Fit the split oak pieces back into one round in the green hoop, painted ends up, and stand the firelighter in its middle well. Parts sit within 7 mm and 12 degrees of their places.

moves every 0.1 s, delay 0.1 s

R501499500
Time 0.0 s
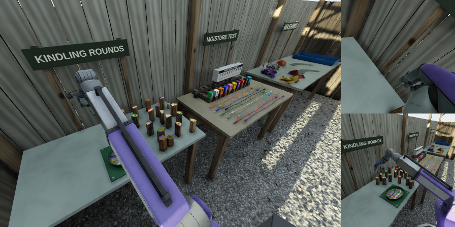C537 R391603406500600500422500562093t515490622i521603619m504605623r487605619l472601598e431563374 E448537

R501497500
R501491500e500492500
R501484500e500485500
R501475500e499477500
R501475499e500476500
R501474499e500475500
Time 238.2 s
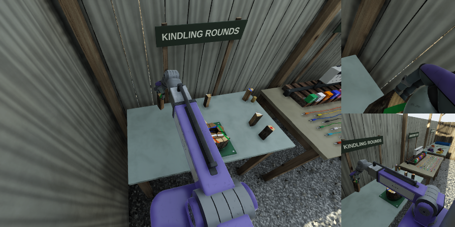C550 R483653418499600500453500588037t515516622i524569623m506567623r492529564l483531556e505605372 E488550

R529499493500521499500
R530499492500522500500t503536488i497479495
R529499492500522500500t504538486i497478494m499482492
R530499492500522499500t504539486
R529499492500521499500t504538487
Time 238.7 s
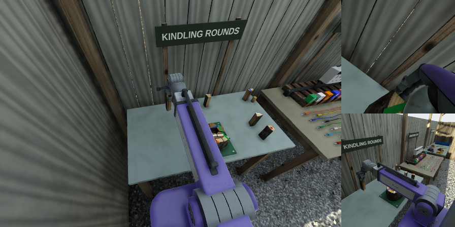C550 R496653414499600500486500599036t515516622i523569623m507567623r492529564l483531556e510606364 E488550

R529499492500522499500t504537487i498479494m499483493
R529499492500522500500t503536487
R529499492500522500500t503535488i498480494m499484493
R530499492500521499500i497480495
R529499492500522499500
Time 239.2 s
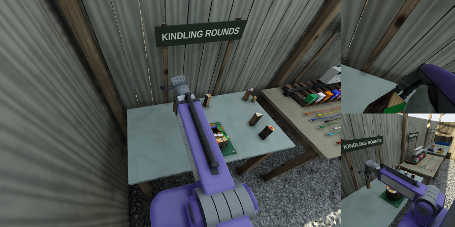C550 R510653411499600500521500598037t515516622i525569623m507567623r492529564l483531556e513606359 E488550

R529499492500522499500t504537487i497479494m499483493
R529499491500522500500
R529499491499521500500t504535488i497480494m499484493
R530499491499522500500
R530499492500522499500
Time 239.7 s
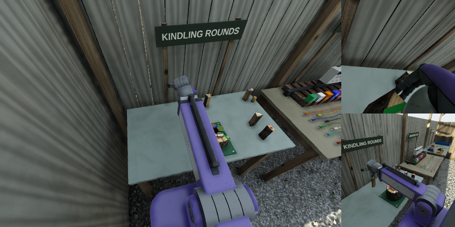C550 R523653407499600500554501584037t516516622i524569623m507567623r492529564l483531556e516606357 E488550

R530499492500522499500t504538486i497479494m498483492
R529499491500521499500t504539485i497478494m498482492
R529499491499522500500
R530499490500522500500
R530499491500522500500i497477493
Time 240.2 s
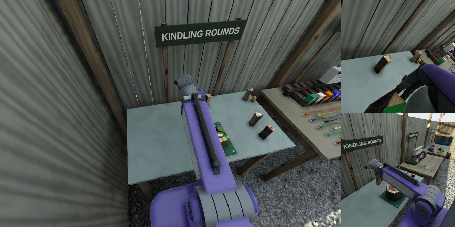C550 R537653403499600500580501560036t516517622i524569623m505566623r492529564l483531556e520606358 E488550

R529500490500521499500
R530500490499522499500
R530499490499522499500
R530499490500522500500t502539486
R529499490500522500500
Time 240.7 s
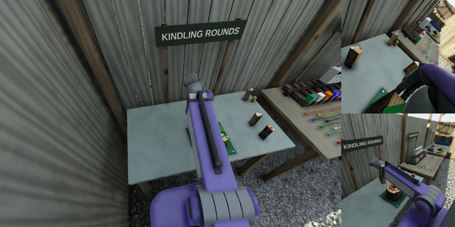C550 R552653400500600500595500531036t516517622i522569623m505566623r492529564l483531556e528606362 E488550

R529500490500522500500
R529499490499522500500
R530499490499521499500
R529499490500521499500
R530499489500521499500t502538486i499478494m501483493
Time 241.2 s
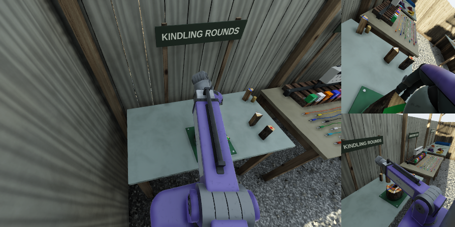C550 R566653395500600500600500496036t516517622i522569623m505566623r492529564l483531556e537606367 E488550

R528499490500521500500
R525499491500518500500
R517499494500513500500
R510499495500508500500t503536487i497479494
hold
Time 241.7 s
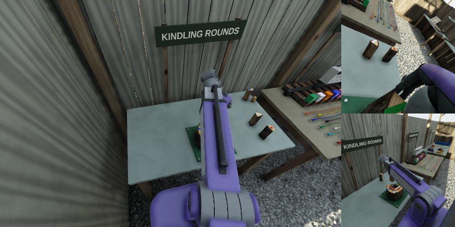C550 R576653392500600500595500468036t514517622i524569623m506567623r492529564l483531556e547606372 E488550

R502499499t503535488i497480495m499483493
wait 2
Rt503534489m499484493
hold
R500500499t503533490i498481495
hold
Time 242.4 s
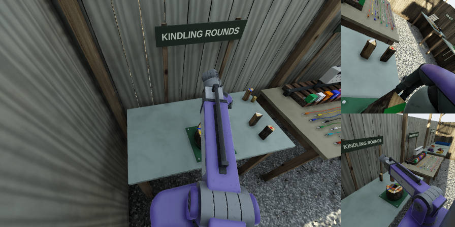C550 R577653392500600500594500466037t514517622i524569623m506567623r492529564l483531556e548606372 E488550

Rt503532490m500485494
R500499499t504533489
Rt504535488i497480495m500484494
Rt504537487i497479494m499483493
hold
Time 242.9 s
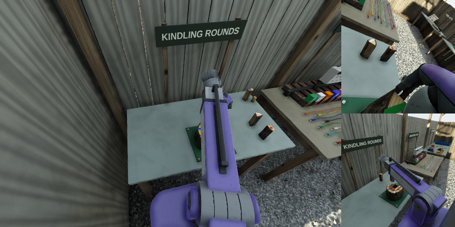C550 R577654391500600500594500466037t515516622i524569623m507567623r492529564l483531556e548606372 E488550

R500501499499502501500
R501504499499504502500
R501511499499504502500
R501517499499504502500
R500522498
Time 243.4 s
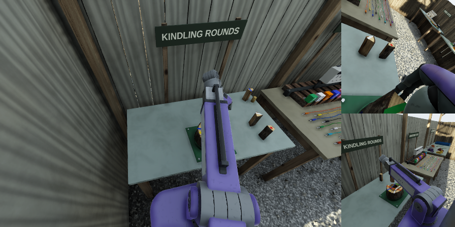C550 R577656391498600499593502462037t514516622i524569623m506567623r492529564l483531556e549607374 E488550

R500525498
R500527497
R500527496t505536488
R500527496
R499527496
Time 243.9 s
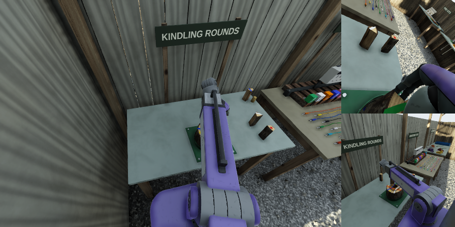C550 R577669390497600498592502461037t515516622i524569623m506567623r492529564l483531556e549617373 E488550

R499527498
R500526499
R500525499
R501523499
R500520499
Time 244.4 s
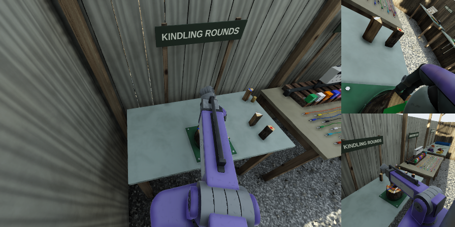C550 R577682389497600498592502461037t515516622i524569623m506567623r492529564l483531556e549628373 E488550

R500516499
R500510499
R501506500
hold
hold
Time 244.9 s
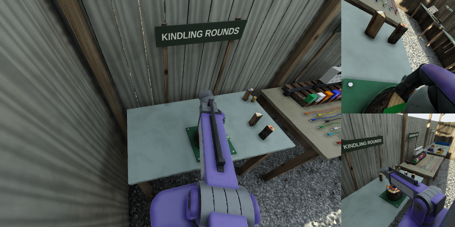C550 R577688390497600499592502461037t515516622i524569623m506567623r492529564l483531556e549634373 E488550

R500499499
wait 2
Rt503523494i498487497m500490496r500500499
R500498500t500504500i500498500m500498500r500500499
Rt500499500i500501500m500501500r499500500l499500500
Rr499500500l499500500
Rt500500499i500501500m500501500r500500499l501500500
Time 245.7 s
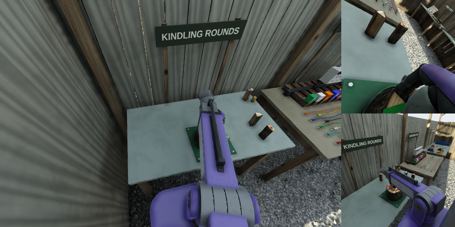C550 R577688390497600499592502461040t516514623i524570623m506568623r492529564l482531556e549634373 E488550

Rr501500500l501500500
Rt500496500i500504500m500504500
Rt500495500i500508500m500510500r500501504l500500506
Rt500495500i499510500m500512500r499501506l501499507
Rt499499500r499500504l500500506
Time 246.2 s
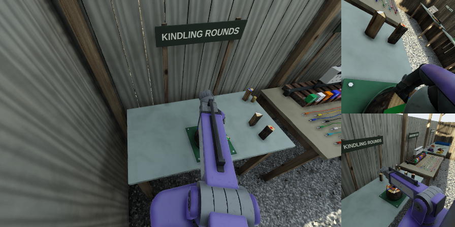C550 R577688390497600499592502461049t516510622i524575623m506573623r492529565l482531557e549634373 E488550

Rt499502500m500505499r499501508l500500506
R501495499t500504500r500502507l500502508
R500488499r500502506
R501478499t500499500i500503499m500503500l500502504
R503471500500501500500l500501502
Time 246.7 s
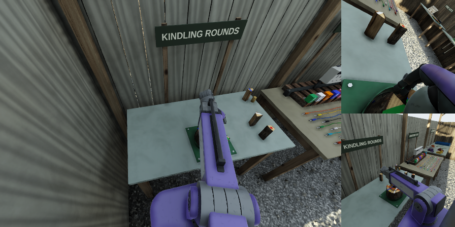C550 R577686389497600499592502461055t515512622i524582623m506583623r492531577l482531568e549632373 E488550

R512473502500503500500i500503500
R526483506500505500500
R541494509500508499500
R552499511500510499500
R558501512500512499500
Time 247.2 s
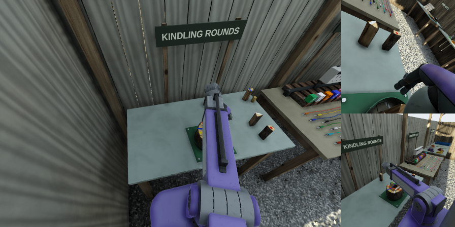C550 R585677392497600499589502455060t515510622i524586623m506585623r491531578l482532570e556625376 E488550

R560501513500512499500
R561501513501512499500
R562500513501512498500
R561500513501512498500
R560500513500512498500
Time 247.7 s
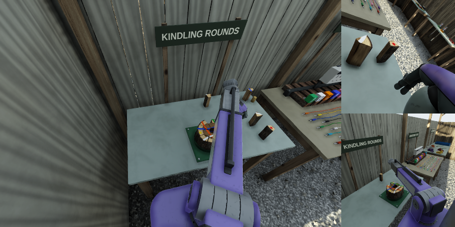C550 R613677398498600499579502439060t515510622i524586623m506585623r491531578l482532570e581626388 E488550

R560501513500512499500
R560500512500512499500
R560500513500512499500
R558500513500512498500
R551500511500510498500
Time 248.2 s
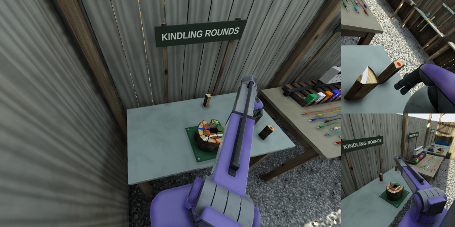C550 R641678404499600499566500425060t515510622i524586623m506585623r491531578l482532570e609626401 E488550

R538500507500508499500
R523500504501505499500
hold
R502499500
hold
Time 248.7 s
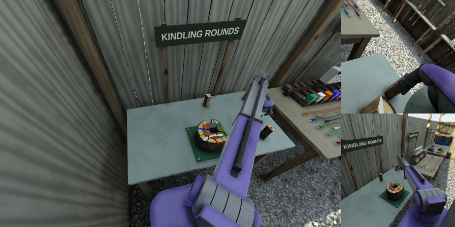C550 R657678408500600500556500417060t515510622i524586623m506585623r491531578l482532570e625627408 E488550

hold
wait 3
R499498499
hold
hold
hold
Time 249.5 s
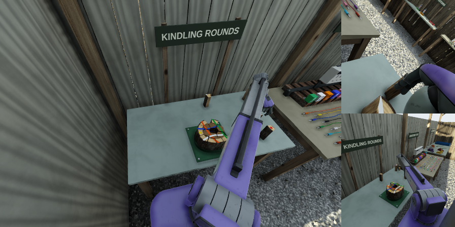C550 R657678408500600500556500417060t515510622i524586623m506585623r491531578l482532570e625627408 E488550

R499505499
R499512499500501500500t500502500i500501500m500498500
R499520499t500504500i500497500m500497500
R499523499t500505500i500495500m500495500
R499521499t500507500i500492500m500493500
R499516499t500509500i500492500m500491500
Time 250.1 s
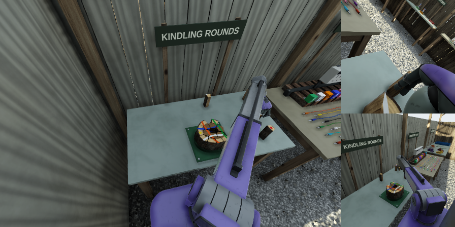C550 R657684408500600500556500417054t515513622i524583623m506582623r491531578l482532570e625632408 E488550

R500508499t500508500i500492500m500490500
R500503499t500506500i500493500
Rt501496500m500500499
Rt502510497i499489499m500494498r500499498l501500499
Rt503526492i498483497m499488496r500499496l501499496
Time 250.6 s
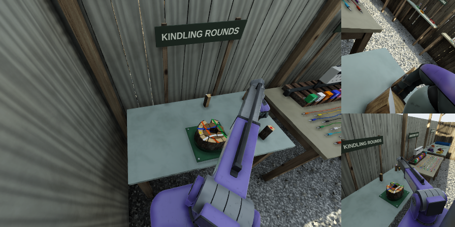C550 R657689408500600500556500417042t514517623i524575624m506573623r491531578l482532570e625636408 E488550

Rt504536486i498480495m499483494l502499496
Rt504535487r500499496l502499496
Rt504537486i498476495m500481494r500499496l502500496
Rr500499496l501500496
Rr500499496l501499496
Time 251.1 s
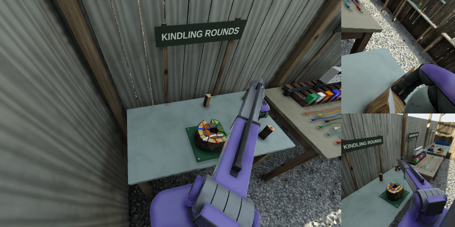C550 R657689408500600500556500417038t515519622i524573623m506570622r492530573l483531564e625636408 E488550

Rt504538485r500499496l500499496
Rt505537486r500499496l500500497
Rt505536486r500499496
R499497499500499500500t505535487i496478495m498483493r500500496l500501498
R499493499500498500500
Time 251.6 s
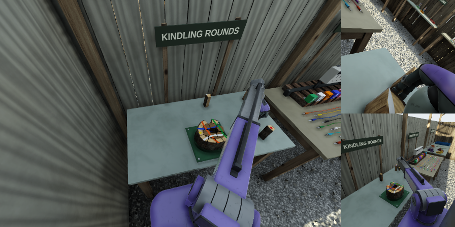C550 R657689408500600500556500417038t514518622i525572624m507570623r492528568l483530558e625636408 E488550

R499482499500496500500
R500468500500494500500i498478495m500484494r500500497
R500455500500491500500t504537486
R499447499500489500500
R499443499500488500500
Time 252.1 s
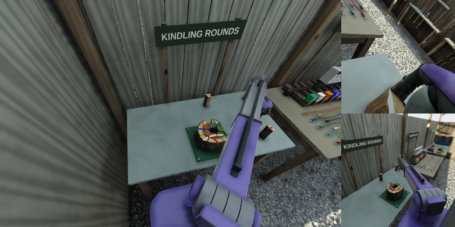C550 R657679408500600500562500421038t515518622i524572624m506569623r492529565l483531556e624627406 E488550

R498441499500487500500
R491447497500486500500t504536487
R479459494500485500500
R464474490500484500500
R452487488500483500500
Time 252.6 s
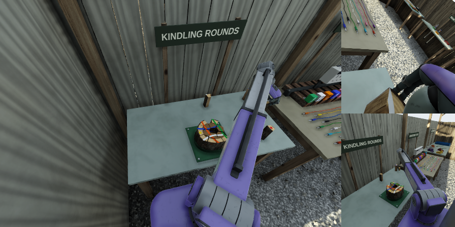C550 R654655407500600500577500436038t515518622i524572624m506569623r492528564l483531556e617607401 E488550

R445496485500483500500
R441498485500482500500
R441499484500483500500
R441499485500483500500
R442499485500483500500
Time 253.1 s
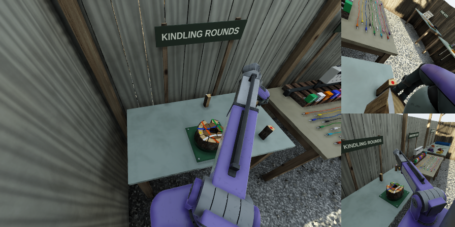C550 R629652401500600500592500461038t515518622i524572624m506569623r492528564l483531556e592604386 E488550

R442499485500482501500
R444499485500483501500
R445499486500484501500
R454499488500487500500
R468499491500490501500
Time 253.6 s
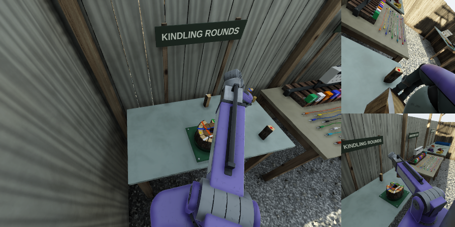C550 R603652394501600500599499487038t515518622i524572624m506569623r492528564l483531556e568605370 E488550

R482499495500494501500
hold
hold
hold
hold
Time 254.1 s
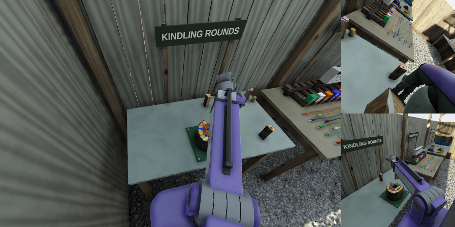C550 R594652392500600500600500497038t515518622i524572624m506569623r492528564l483531556e560605365 E488550

R500499499
Rt503535487
R501500499
hold
hold
hold
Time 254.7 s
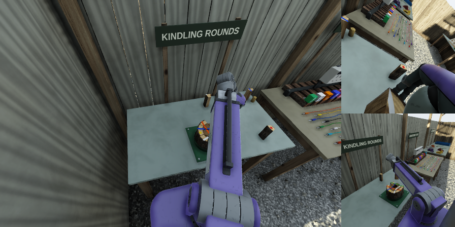C550 R594652392500600500600500497038t514518622i524572624m506569623r492528564l483531556e561605365 E488550

B499500500
B491502500
B476506500
B461510500
B452512500
B452512500
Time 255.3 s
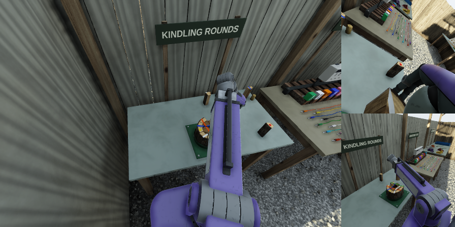C551 R598654387500600499600500494038t514518622i524572624m506569623r492528564l483531556e564607360 E488550

B460510500
B475506500
hold
hold
hold
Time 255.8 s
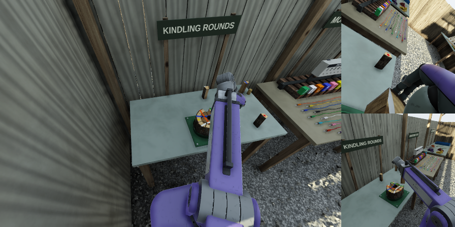C550 R592650392500600500600500497038t514518622i524572624m506569623r492528564l483531556e559604366 E488550

hold
hold
R500502497
R501506496501501500500
R501513496
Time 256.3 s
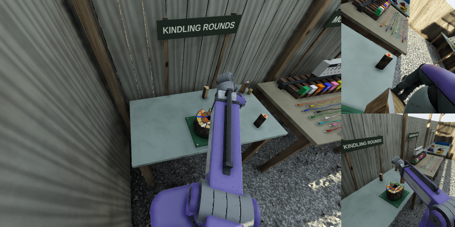C550 R594650389500600500600500495038t514518622i524572624m506569623r492528564l483531556e560604363 E488550

R501518497t505536487
R500523499
R500525501499500501500
R500527503497500503500
R501527506495500505500
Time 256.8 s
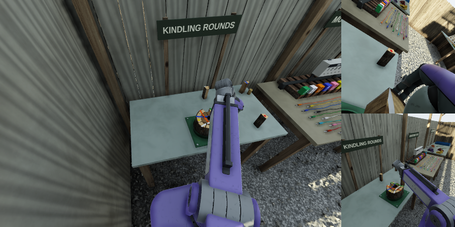C550 R594659388500600500600500494038t515518622i524572624m506569623r492528564l483531556e560611362 E488550

R501527506494500505500
R501527505495500504500
R501527502497500503500
R500526501
R500524500501500502500
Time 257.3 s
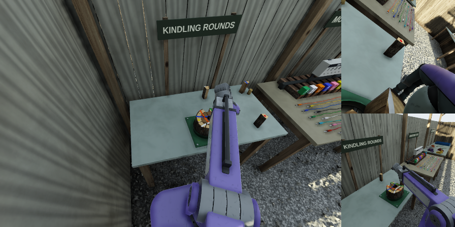C550 R594673390493599493600506493038t515518622i524572624m506569623r492528564l483531556e563620368 E488550

R500523499
R501519499
R500516499
R500510500
R500506499t504535487i497477494m500483493
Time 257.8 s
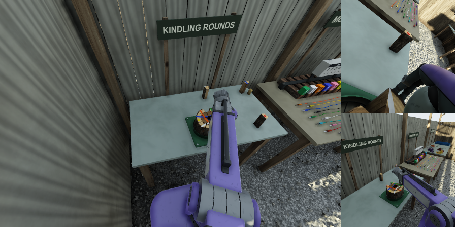C550 R594683390491599493599508493038t515518622i524572624m506569623r492528564l483531556e564628368 E488550

hold
hold
R500500500t505537487
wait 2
Rt502520495i498488498m499491497r500500499
Rt499500500i500499500m500500501r500500501
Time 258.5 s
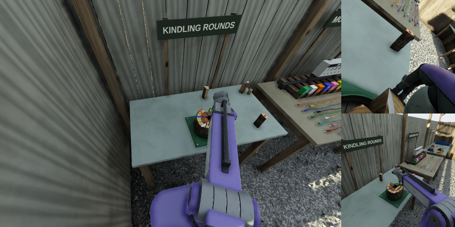C550 R594685390491599493599508493038t515518622i524572623m507569622r492528564l483531556e564630368 E488550

Rt500499500i500501500m500501500r499500500
Rr500500499
Rt501500500i500501500m500501499r500500499
Rt501499500
Rt501495500i500504500m500505500r500500501
Rt501493500i499509499m500509500r500500504l500500502
Rt501493500m500509500r499502509l500500509
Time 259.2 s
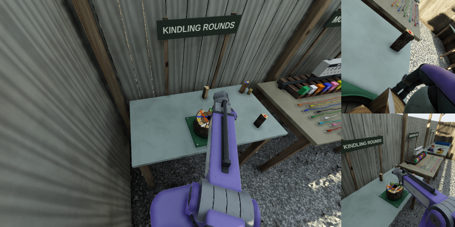C550 R594685390491599493599508493043t515516622i524575624m507573622r492528565l483531556e564630368 E488550

Ri500504499m499505500l500499509
Ri500499500r500501504
Rr500501503l499501506
R500499500r500501503
R501498499r500501503l500502504
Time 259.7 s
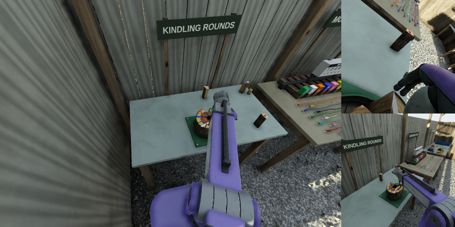C550 R595685390491599493599508493054t515512622i524581623m506581623r492530575l482530566e564630368 E488550

R500495499
R499493498l500501502
R495493496t500498500
R490496492
R488498491t499500500
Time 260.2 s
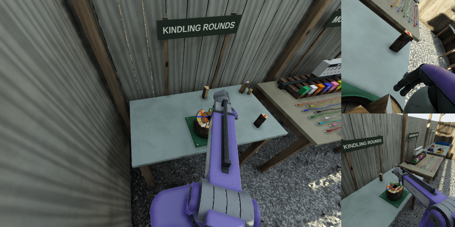C550 R594683390491599493599508493056t516511622i524581623m506581623r492531578l482532570e564628367 E488550

R489499491t500503500
R493500494t500504500
Rt500503500
hold
hold
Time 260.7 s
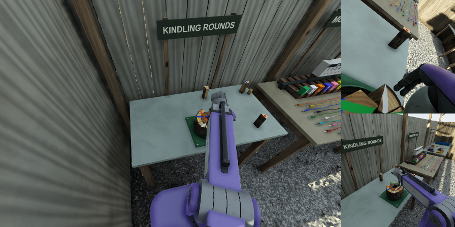C550 R590683387491599493599508493053t515513622i524581623m506581623r492531578l482532570e560628364 E488550

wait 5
R500492500
R500484501t500498500i500502500m500502500
R498479503501499500500i500503500m500503500
R496480506501497499500t500498500
R489487515503494497500
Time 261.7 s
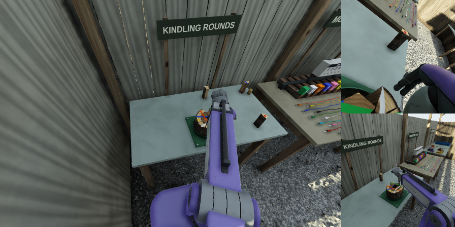C550 R590678387491599494599508494055t515512622i524582623m506583623r492531578l482532570e560624364 E488550

R484493524504491495500
R482498526505489494500
R484500522505490495500
R490500513
R496500505502498499500
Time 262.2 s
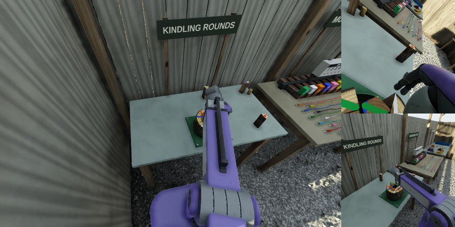C550 R584675397499600499600501508057t515512622i524584623m506584623r492531578l482532570e553623367 E488550

R500499501
hold
hold
R501503499
R501508499t500501500i500497500m500499500
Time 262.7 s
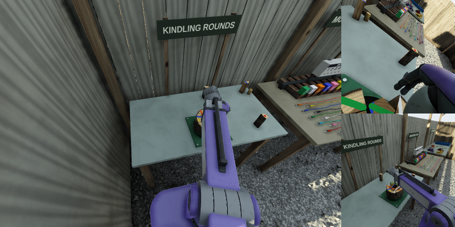C550 R583675399500600500600500509057t515512622i524584623m506584623r492531578l482532570e551623367 E488550

R501516499i500499500
R500521499t500510499i500494500m500495500r500500498l501500499
R500522500t500501500i500498500m500499500r499500500l501500500
R500519500t500502500i500497500m500497500
R500513500t500503500i500496500m500494500l500500501
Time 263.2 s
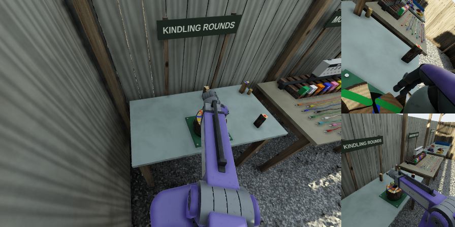C550 R583683399500600500600500509049t515516622i524579623m506581623r491531578l482532570e552629367 E488550

R500507499t500508500i500492500m500491500
R500503499t500509500i500490500m500489500
Rt500499500i500494500m500495500
Rt502513497i499493499m500496498r501499497l501500498
Rt503528491i498487497m500491496r501499496l502499496
